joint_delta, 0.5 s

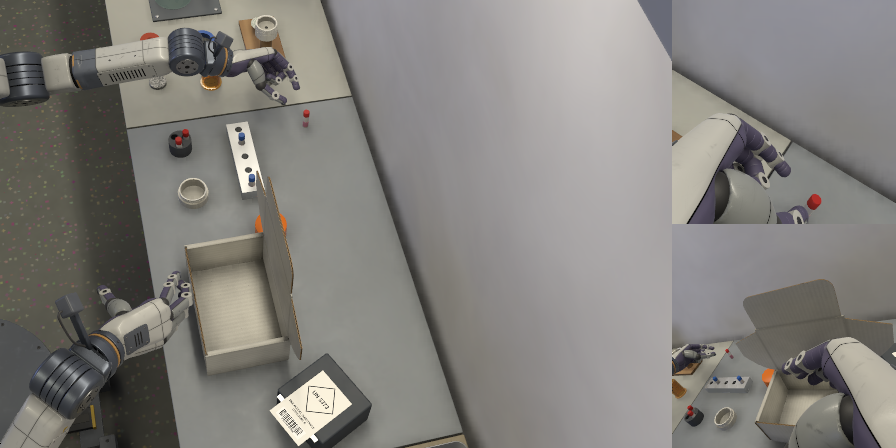R joints 16 54 11 129 87 -68 61, 460 -212 284, 3 85 -53, 100 -4 0, 96, tips 15 -10 124, 21 99 126, 4 104 126, -12 105 122, -28 103 103. L joints 42 25 -20 66 29 -38 71, 802 281 77, 57 -61 -56, -73 -68 0, 17, tips 15 -24 124, 15 -69 125, 6 -44 74, -10 -40 66, -21 -39 59. Torso joints 626. Camera 488 -866 1503, 20 49 -85, 97 -25 8

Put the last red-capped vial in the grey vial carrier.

R500500500499500500499500t500500500i500504498m500501500r500500500l500500500 L514475494458484522498500t500500500i500500500m500500499r500500500l500500499
